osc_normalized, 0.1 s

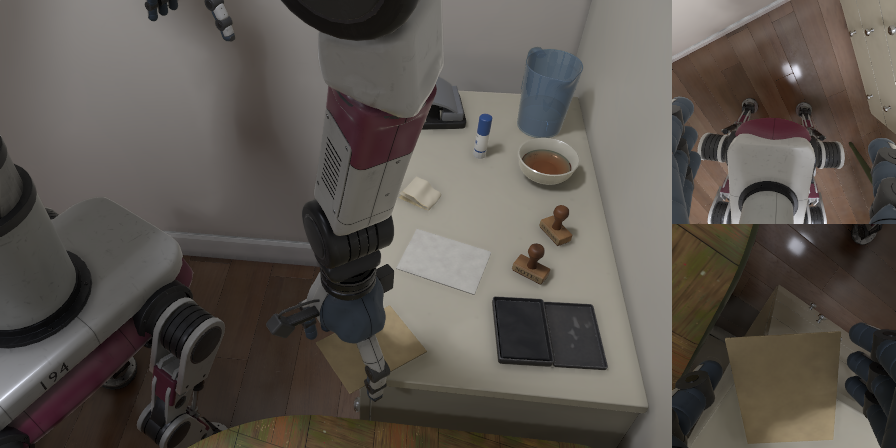R 182 -527 14, 0 0 -100, 38 92 0, 96, tips 0 -57 145, 23 56 147, 0 56 146, -23 56 147. L 460 -18 193, 0 0 -100, 0 -100 0, 126, tips 0 76 145, 23 -74 147, 0 -74 147, -23 -74 147. Camera -167 -784 694, 55 43 -72, 59 -80 -3

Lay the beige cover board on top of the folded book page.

[-0.002, -0.003, -0.003, 0.000, 0.000, 0.000, -0.54, 0.000, 0.000, 0.000, 0.000, 0.000, 0.000, 0.000, 0.000, 0.000, 0.000, 0.000, 0.000, 0.000, 0.000, 0.000, 0.000, 0.000, 0.000, -1.00, 0.000, 0.000, 0.000, 0.000, 0.000, 0.000, 0.000, 0.000, 0.000, 0.000, 0.000, 0.000]
